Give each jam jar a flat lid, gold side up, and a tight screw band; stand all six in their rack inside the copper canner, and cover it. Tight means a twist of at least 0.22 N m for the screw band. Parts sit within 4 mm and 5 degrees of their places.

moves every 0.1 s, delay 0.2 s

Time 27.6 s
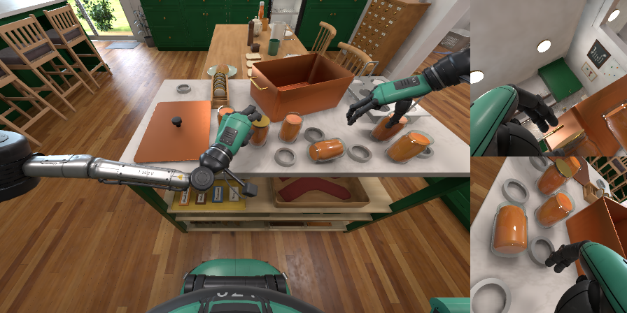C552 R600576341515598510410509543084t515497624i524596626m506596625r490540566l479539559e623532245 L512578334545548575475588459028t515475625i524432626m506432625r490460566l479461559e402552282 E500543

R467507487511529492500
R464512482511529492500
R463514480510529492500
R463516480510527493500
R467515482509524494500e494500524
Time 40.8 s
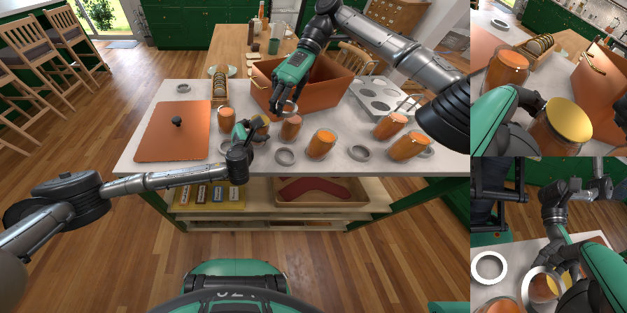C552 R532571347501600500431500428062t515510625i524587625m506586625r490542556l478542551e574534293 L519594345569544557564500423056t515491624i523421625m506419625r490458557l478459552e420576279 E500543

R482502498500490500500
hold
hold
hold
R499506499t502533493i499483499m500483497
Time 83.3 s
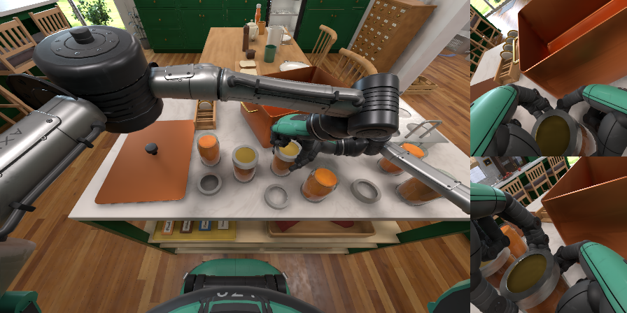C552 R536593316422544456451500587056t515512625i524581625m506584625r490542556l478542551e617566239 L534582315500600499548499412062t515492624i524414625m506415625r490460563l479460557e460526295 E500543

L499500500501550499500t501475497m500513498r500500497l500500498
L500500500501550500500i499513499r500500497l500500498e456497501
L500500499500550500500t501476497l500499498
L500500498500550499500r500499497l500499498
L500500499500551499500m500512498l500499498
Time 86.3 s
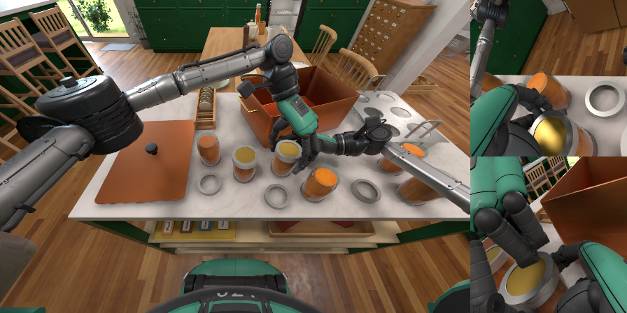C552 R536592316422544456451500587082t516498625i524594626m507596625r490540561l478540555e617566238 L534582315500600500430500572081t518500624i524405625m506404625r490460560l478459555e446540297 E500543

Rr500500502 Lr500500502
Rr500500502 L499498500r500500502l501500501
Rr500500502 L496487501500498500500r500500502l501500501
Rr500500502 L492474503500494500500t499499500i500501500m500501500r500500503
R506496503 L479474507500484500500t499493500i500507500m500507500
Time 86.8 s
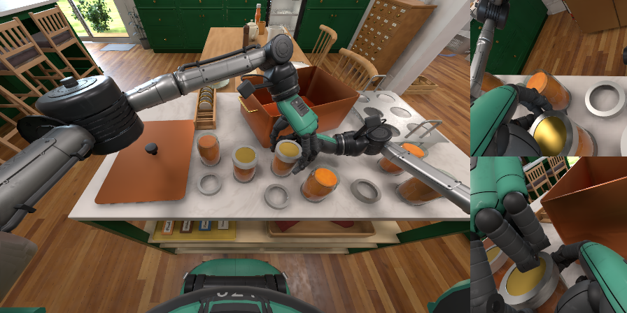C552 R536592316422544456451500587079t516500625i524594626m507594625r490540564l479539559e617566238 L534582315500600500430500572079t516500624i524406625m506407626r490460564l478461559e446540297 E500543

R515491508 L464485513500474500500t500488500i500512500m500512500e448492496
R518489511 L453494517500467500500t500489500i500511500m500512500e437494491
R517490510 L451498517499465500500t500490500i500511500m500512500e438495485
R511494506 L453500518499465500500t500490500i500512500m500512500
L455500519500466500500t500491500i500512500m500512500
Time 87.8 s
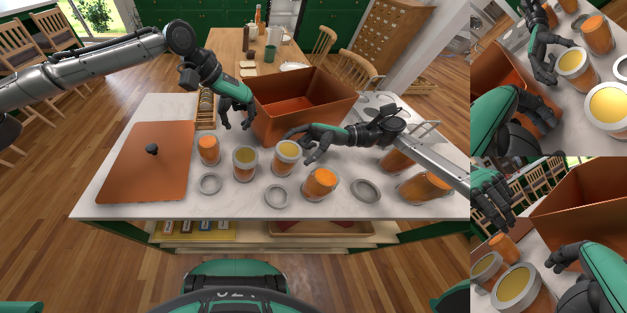C552 R544588320422544456451500587079t516500625i524594626m507594625r490540566l479539559e618565240 L496575337500600499404500471022t515472625i524435626m506436626r490460566l479461559e403533286 E500543

L476506544501466500500t500498499i500502499m500502499r500499500
L475506543501465500500t501490498i499505499m500504498r500500498l500500499
L475506543500465501500t499500500i500500501m500499500r500501500l500501500
L476506544500465501500t500496499i500502500m500501500r500500499e513493508
L476506544501465501500t499504501i501497500m500497501r500500501l500500501
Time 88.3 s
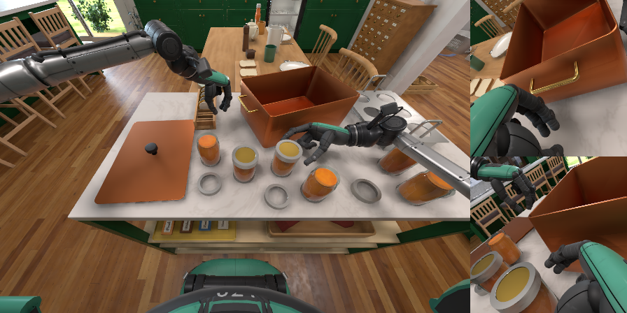C552 R544588320422544456451500587079t516500625i524594626m507594625r490540566l479539559e618565240 L483578359500600499440499420010t516465623i523441625m506440624r490460565l479461559e403531286 E500543

L477505543501466501500t500502501i500498500
L478506540500468501500
L481505534500473501500
L486504526501479501500
L492503515501487501500
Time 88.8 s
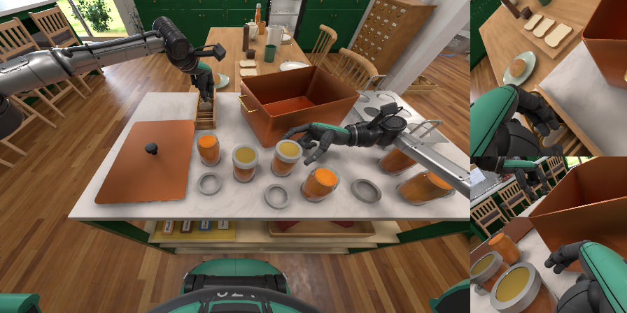C552 R544588320422544456451500587079t516500625i524594626m507594625r490540566l479539559e618565240 L472580379501600499489499401016t515469624i524437626m506438625r490460566l478461560e414530291 E500543

hold
hold
L501499499500500500500
L501500500
L501507499504500500500
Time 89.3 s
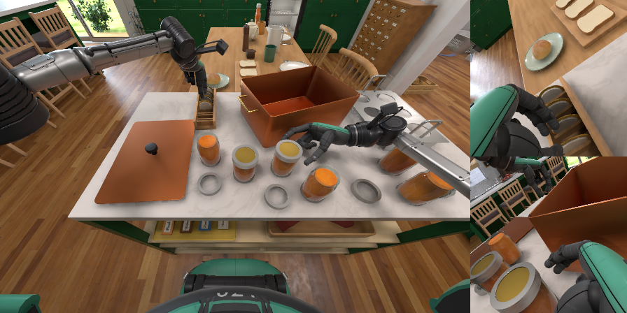C552 R544588320422544456451500587079t516500625i524594626m507594625r490540566l479539559e618565240 L469581384500600499504499400017t515469625i523437626m506437625r490460566l478461560e417530293 E500543

L501517496508500501500t500498500i500502500m500501500e489503495
L499522496506500500500t500494500i500506500m500505500
L499520498503500500500
L500514500t500495500i500506500m500505500
L501506500t500495500i500506500m500505500
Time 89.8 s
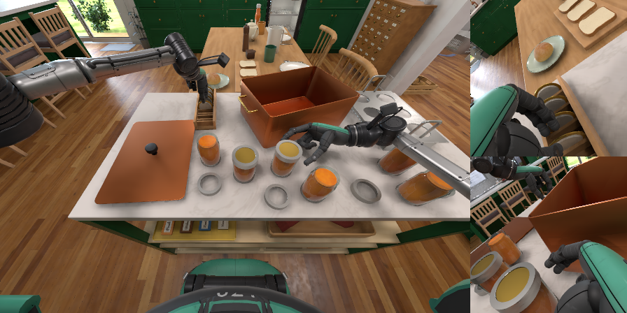C552 R544588320422544456451500587079t516500625i524594626m507594625r490540566l479539559e618565240 L469589384500600507505507400008t515464625i524442626m506441625r490460566l478461560e414533292 E500543

Lt500495500i500506500m500505500
Lt500498500i500502499m500505500
Lt500496498i499504498m500501499
Lt501489496i499506498m500503498r500500498l501500498
R500498500t499498500i500502500m500502500 L500499500t502484494i498508497m499505496r500500497
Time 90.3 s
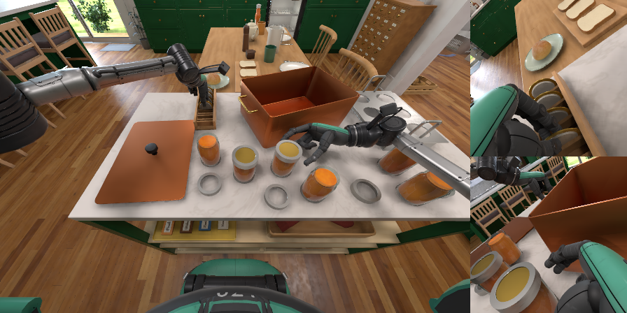C552 R544588320422544456451500587079t516500625i524594626m507594625r490540566l479539559e617565240 L469591384500600507504507400001t515462625i524446626m506446626r490460566l478461560e414533292 E500543

R499485498505497496500t499497500i500503500 L500486499t502484494i498509497m499506497r500500497l501500497
R497466496512493492500m500502500 L500469497500501500500r500500497
R495448495519489488500t500499500 L499456488504508496500r500500497l501500497
R494437493522486485500 L498453478509516492500r500500497e459486476
R493431491524485484500 L496459471512523488500r500500497l500500498
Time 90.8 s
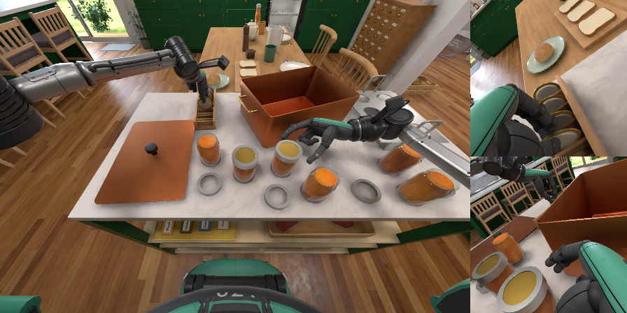C552 R543580319428554457445494584084t515497624i524597626m507596625r490540566l479539559e619560242 L469583383500600508503508400000t515460624i524447626m506446625r490460562l479461556e410530290 E500543

R492430489525484484500 L496469467514527486500r500499497l500500498
R491434486526483484500 L497482464514529485500
R489439482526481484500e491481531 L497489462514530485500r500499498l500499498
R486456475522481487500 L497495465513527486500
R483474469516481490500 L497498469512522488500
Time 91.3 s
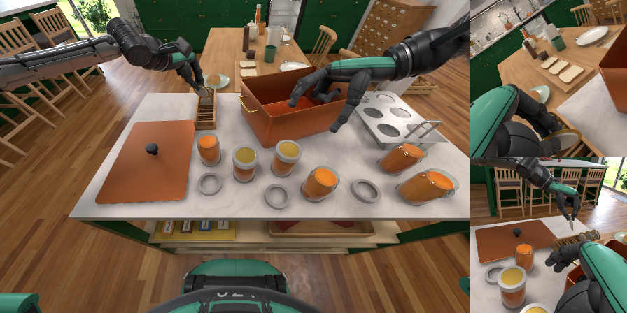C552 R540544313464590476418482555084t515497624i524597626m507596625r490540566l479539559e617551255 L469566366533592524461536415000t515460624i524447626m506446625r491459558l479460553e387532271 E500543

R483488467513481493500 L499502472511520489500m500507497r499499499l500499499
R485504471511479495500 L499503473511520489500e490538477
R488521476509477497500 L498505473511521489500
R490535481507475498500 L497507471511522489500r500498499l500499499
R492548486507472498500 L499506466512525487500
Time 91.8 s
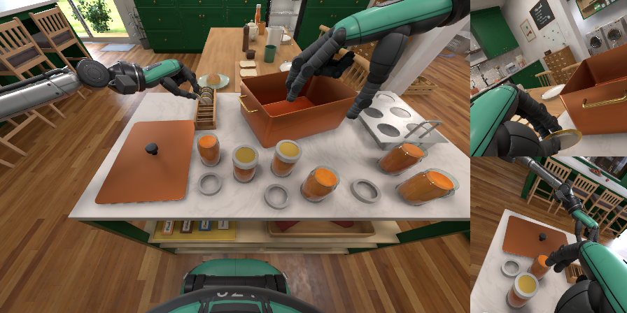C552 R533541299483598490403485517084t515497624i524597626m507596625r490540566l479539559e614550260 L469566350558578524444560443000t515460624i524447626m507446625r490458556l478459551e379546258 E500543

R494559490507469497500 L499508462514527485500e508544486
R496565492506467497500 L498509462515527484500e516550490
R496566493506467496500 L497510465513526486500e521549494
R496563493506468496500 L498508471510522489500e521538499
R496558493505471496500 L499507479507516492500e518528501
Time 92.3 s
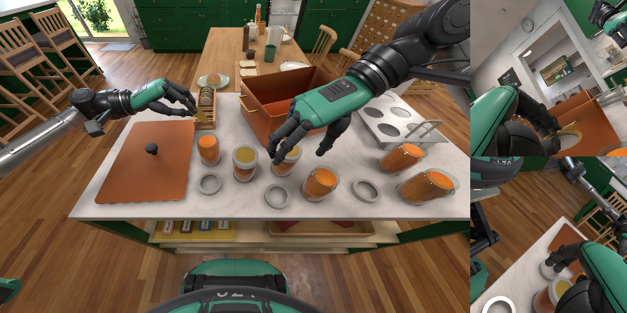C552 R530571294493600495408492462084t515497624i524597626m507596625r490540566l479539559e610563260 L469568331582557508445582487000t515460624i524447626m507446625r490457556l478458550e384567251 E500543

R497547494504476496500 L500504489504509495500
R498535495504482497500
R499518498
R500505499501497500500 L500500499
hold
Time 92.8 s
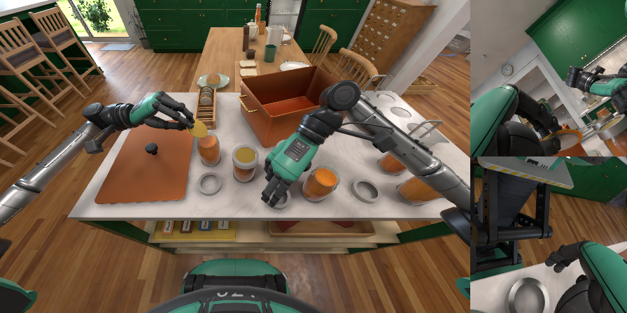C552 R529593291500600500428500431084t515497624i524597626m507596625r490540566l479539559e604570261 L469570326587550500450587500000t515460624i524447626m507446625r490457556l478458550e388574252 E500543

R500499500
R499502500 L501501500
R499510501 L507505499500500499500e507509500
R498518501499500499500t500503500i500498500m500497500 L512508499500501498500e513516500
R499521501t500505500i500496500m500495500 L514510499500501498500e516519500
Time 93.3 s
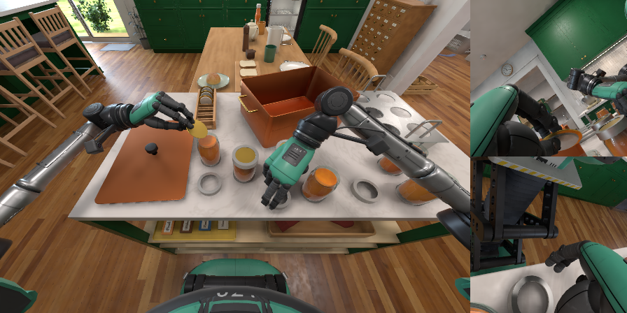C552 R528594292500600501429500430084t515497624i524597626m507596625r490540566l479539559e604570261 L469570325587550499450587500000t515460624i524447626m507446625r490457556l478458550e389575252 E500543

R499518501m500495500 L512510500500500498500e516518499
R500511500t500504500i500497500m500495500 L508510500
Rt500504500i500496500m500495500 L505508500t502490497i498506498m499505498
Rt500504500m500495500 Lt501497499i499502499m500502499
Rt500504500i500497500m500495500 L501500500t500501500i500499500m500499500
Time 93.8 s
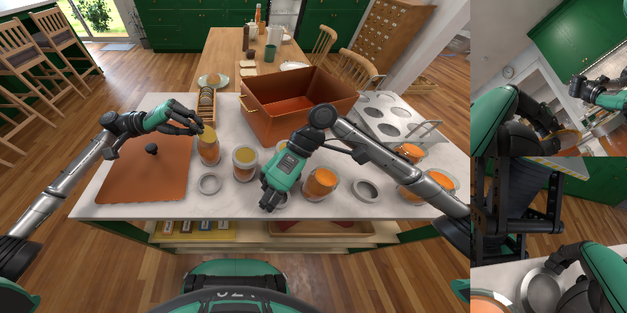C552 R528602292500600499429500430073t515503625i524592626m506590625r490540566l479539559e604572259 L475575325588547499453588500000t515460624i524447626m507446625r490457556l478458550e396583251 E500543

Rt500504500i500496500m500495500 Lt500501500i500499500m500498500
Rt500499500m499500500 Lt500501500i500498500m500498500
Ri500496500m500501500 Lt500502500i500497500m500497500
Ri500496500 Lt500505500i500493500m500495500r500501502l500501501
Rt500501500i500501500m500499500 Lt500504500i500495500m500497500r500502504l500501503
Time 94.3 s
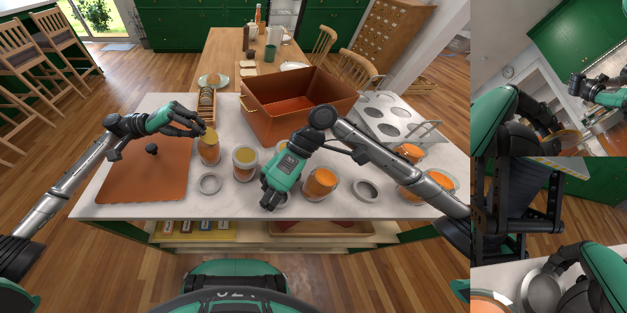C552 R528602292500600500429500430067t515505624i524587626m506586625r490540566l479539559e604572259 L475576325588547499453588500004t515463625i524445626m507443626r490457556l478458550e396583251 E500543

Rt500508500i500499500m500496500r500500499 Lt500502500r500504505l501502506
Rt500513500i499497500m500494499r500500497l500501498 Lr500502506l501501504
Rt501515500i499493500m500493499l501500497 L499500499r500500504
Rr500500497l501500497 L497501499r500499503l500500502
R500496500t501514500i500491500m500491499r500500497l501501498 L495501500r500500502
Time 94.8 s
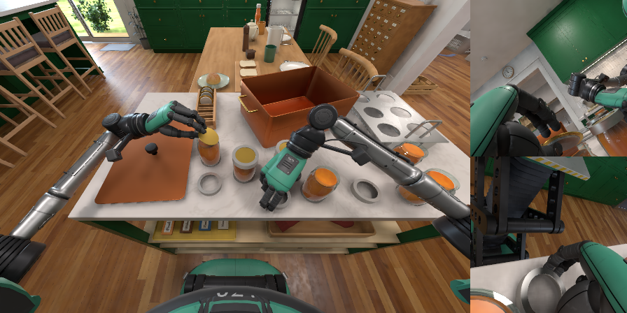C552 R528602292500600500429500430064t515507625i524586626m506585625r490540564l479539558e604572259 L475576325588547499453588500012t515467625i524440626m507440626r490460562l478460556e396583251 E500543

R500489500t500514499l500500498 L494501500r500500502
R500487500r500500497l500500498 L494502500r500500502l500500502
Ri499493499m500493499l500500498 L495502500
Rr500501497l500501498 L495502500
L496502500l501501501
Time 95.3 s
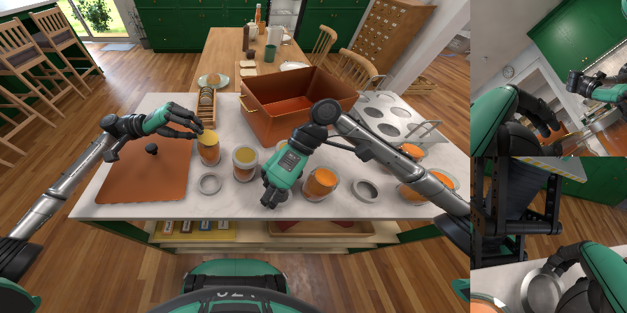C552 R528598292500600500429500430063t515506624i524585626m506584625r490540559l479539554e604572260 L472577325588547499453588500012t515467625i524440626m507440626r490460566l478460559e395583251 E500543

L496503499
Rr500501499l500501498 L497503499
L496503500
L495503500
R500499500i499493500r499501499l500501500 L493501500t500506500i500496500m500495500e502503498
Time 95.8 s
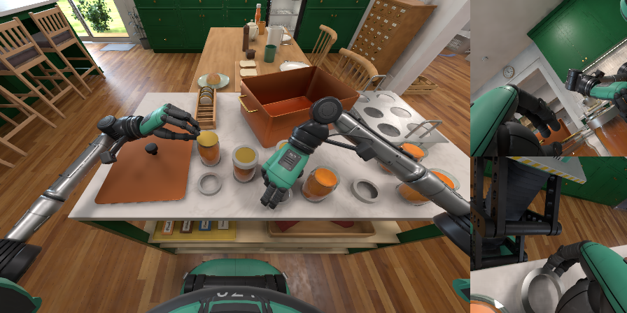C552 R528599292500600500429500430063t515506624i524585625m506584625r490541557l478541551e604572261 L470578325588547499453588500011t515465624i524440626m507440626r490460566l479461560e395583250 E500543

L490498500t500509500i500492500m500492500e500501498
L491497500
L495498500
hold
hold
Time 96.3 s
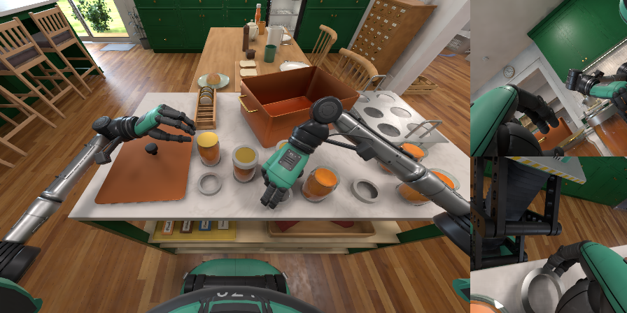C552 R528598292500600500429500430063t515506624i524585625m506584625r490542556l478542551e604572261 L467578325588547499453588500028t515474624i524432626m507432626r490460566l479461560e395583249 E500543

hold
R500484500 L500501503493500502500t500504500i499496500m500496500
R499467501 L499504507486499504500t500510500i499490500m500490500
R493452505501498500500e494480523 L498506511480499506500t500514500i500486500m500485500
R486448509500494500500e487472535 L499507512476499507500t500517500i500484500m500483500
R474454518500488500500e474464546 L499507513474498507500t501518500i500483500m500483500
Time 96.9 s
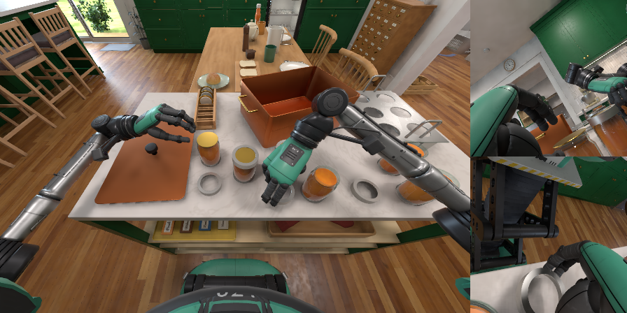C552 R528590292500600500429500430063t515506624i524585625m506584625r490542556l478542551e602568265 L466579327586550493450586489041t514481625i523425626m507425626r490460566l479461560e394581251 E500543

R462465526499482500500e462459550 L499508513473498507500t501514500i500487500m500487500
R453479532500478500500e451454548 L499508512474499508500i500492499
R449490534500477500500e444455541 L500508511474499508500
R448499535500476500500e435458533 L501508509474498508500
R448504535501476501500e430460524 L501507508474498508500
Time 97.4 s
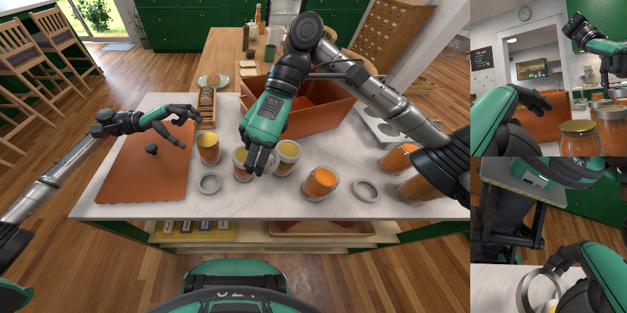C552 R508571306501600499455500411063t515506624i524585625m506584625r490542556l478542551e582546289 L466584333579552467439560449084t515503625i524404626m507404626r490460566l479461560e393575258 E500543

R450505534501477501500e425463513 L502507507474498508500
R454505531501479501500e422468503 L504508505474499507500
R462504525501483501500e428476495 L505506502475499507500
R472504519502487501500e440486490 L506506499477499507500
R485502511502492501500e463496492 L507505497481499506500
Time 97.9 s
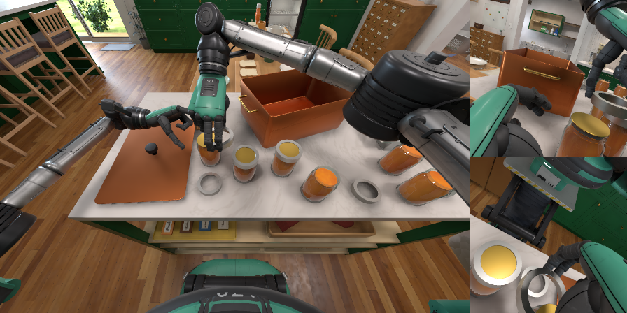C552 R485572322501600499489499401063t515506624i524585625m506584625r490542556l478542551e543529295 L467588335574543448435526429084t515503625i524403625m507404626r490460566l479461560e394571264 E500543

L507503497485499505500
R500501500 L504501497492499503500
hold
L500500500500500500500
hold
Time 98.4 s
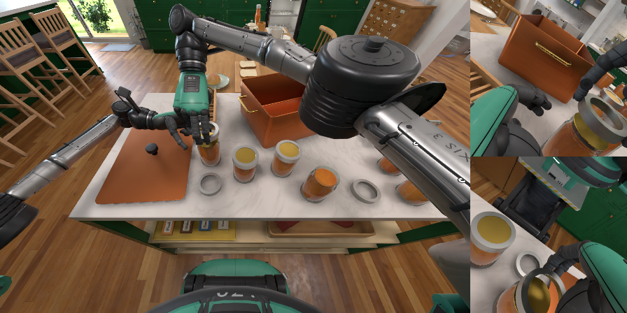C552 R480573326500600500499500400063t515506624i524585625m506584625r490542556l478542551e534528293 L469589334571535439435500424084t515503625i524403625m507404626r490460566l479461560e394569266 E500543

hold
L507502493
R500500500 L513505487499500500500
L517508484
L517508485t500498500i500503500m500502500
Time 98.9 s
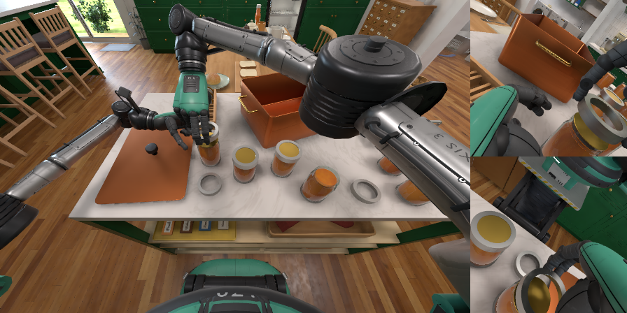C552 R480573326500600500499500400063t515506624i524585625m506584625r490542556l478542551e534528293 L471590332571535439435500424084t515503625i524403625m507404626r490460566l479461560e394570264 E500543

L516507486t500496500i500505500m500504500
L514506489t500496500i500505500
L508503493t499496500i500505500m500504500
L503501497t499496500i500505500m500505500
Lt500496500i500505500
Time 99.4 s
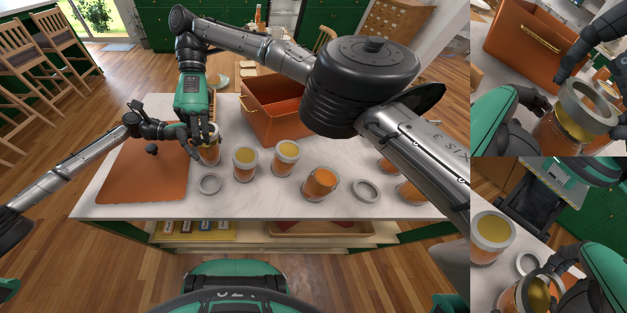C552 R480573326500600500499500400063t515506624i524585625m506584625r490542556l478542551e534528293 L479594325571534439435500424076t516499625i524409625m507407626r490460566l479461560e393572261 E500543

Lt500496500i500505500m500505500
Lt500496500i500505500m500505500
Lt500496500i500505500m500505500
Li500501500m500505500
Lt500496500i500499500m500500499
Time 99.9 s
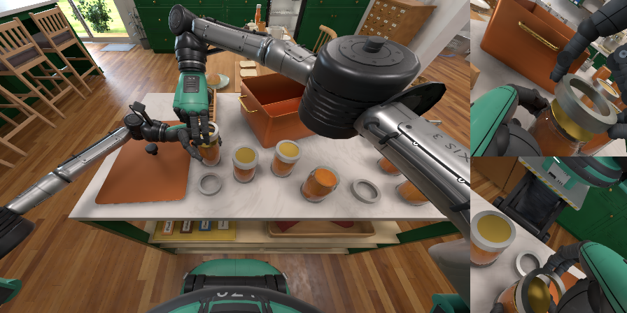C552 R480573326500600500499500400063t515506624i524585625m506584625r490542556l478542551e534528293 L479594325571534439435500424062t515493625i524416625m507415626r490460566l479461560e393572261 E500543

R500501499t501518499i499492500m500491498r500501499 Lt500488500i500506500m500506499r500500499l500500499
R500506498t502522498i499490500m500489498 Lt501475497i499514499m499513497r500500497l500500497
R500512497i499489500 Lt503464493i499519498m499519496l501500497
R500514498t502524498i499488499m500488498 Lr500500497
R500512498500503500500t501523498 Lt503464492i498520497m500520495r500500497l501499497
R500507499500521500500
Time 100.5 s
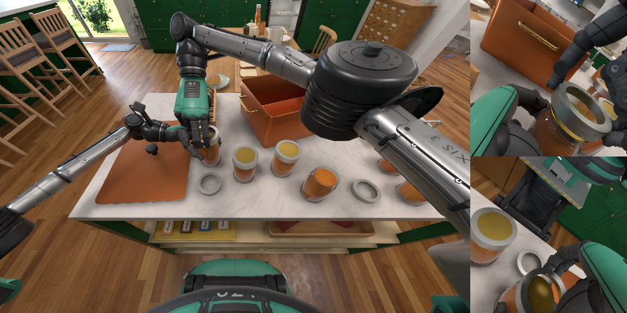C552 R479578325500600500498500400062t516507624i524584626m506584625r490543556l478542551e535530294 L479594325571534439435500424057t515490625i524418625m506417625r490460563l479461557e393572261 E500543

R500503500500542500500e547502509 Lr500500497l500500498
R502500500499553500500 Lr500500497l500500498
R502500499499555500500e564498502
R501500499500556500500
R501501499500556500500e557489492 Li499519497r500499498l500499498
